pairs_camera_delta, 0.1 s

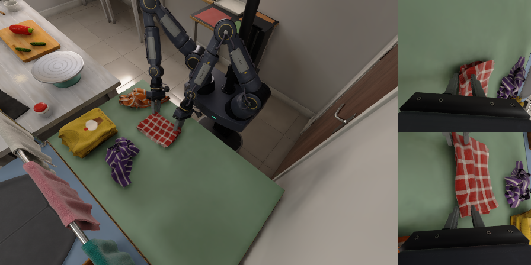R -254 -128 1120, -9 92 38, -53 27 -80, 28. L -121 -26 1069, -37 79 50, -53 26 -80, 29. Base. Camera 1747, 7 -51 -86

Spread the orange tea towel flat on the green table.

R: position x=+4 y=-24 z=-20 rotation rx=+3.0 ry=+5.0 rz=+3.0 | L: position x=+14 y=-12 z=-23 rotation rx=+1.3 ry=+5.8 rz=+2.8 | base forward=+0 left=+0 turn_left=+0.0
